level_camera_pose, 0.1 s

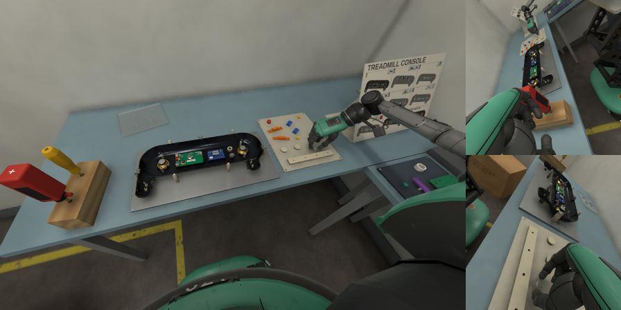R 340 492 432, 0 100 1, -100 0 0, 9, tips 15 29 123, 16 63 124, 6 44 73, -10 40 66, -21 39 59. L -521 292 96, 0 100 -1, -87 0 -49, 16, tips 17 -25 107, 17 -68 108, 6 -43 74, -10 -41 66, -21 -39 59. Base. Head -15 47. Camera 515, 2 79 62, 100 -2 0
R585623358500600501400500500009t500500500i500500500m500500500r500500500l500500500 L370573274500600499413500451016t500500500i500500500m500500500r500500500l500500500 B500500500 E500500

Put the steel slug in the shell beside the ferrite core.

R585624358500600501400500500013t500498501i499503501m500500502r500499500l500499500 L370573274500600499413500451015
